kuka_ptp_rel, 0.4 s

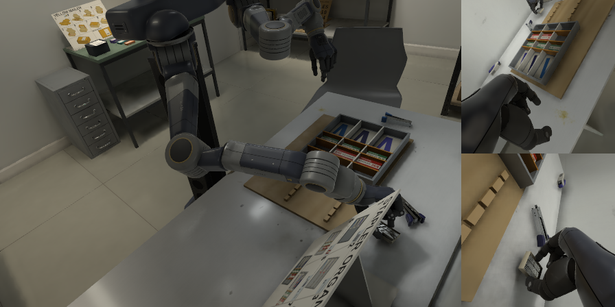R joints 50 62 -70 58 82 -50 -81, 666 -330 783, 45 -22 -87, 44 90 0, 16, tips 15 25 124, 15 69 125, 6 43 71, -10 40 63, -21 39 57. L joints -43 85 93 129 -54 -114 -125, 359 201 882, 0 0 -100, -70 71 0, 24, tips 15 -20 124, 15 -75 126, 6 -43 75, -10 -40 66, -21 -39 60. Torso joints 489. Base. Camera 662 -844 1397, -47 64 -61, 86 48 -16

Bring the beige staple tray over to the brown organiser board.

R: PTP_REL {A1 3.75, A2 3.82, A3 -0.54, A4 11.66, A5 -3.63, A6 -5.37, A7 15.95}
R: GRIP(1.3)
R: SET_index({index_x -0.7, index_y 1.0, index_z 0.4})
R: SET_middle({middle_x 0.1, middle_y 1.1, middle_z -3.1})
R: SET_ring({ring_x 0.1, ring_y 0.9, ring_z -2.8})
R: SET_little({little_x -0.5, little_y 1.4, little_z -2.9})
L: PTP_REL {A1 -0.02, A2 -0.15, A3 0.37, A4 -0.05, A5 0.31, A6 0.20, A7 -0.06}
L: GRIP(23.7)
SET_torso({t1 1.5})
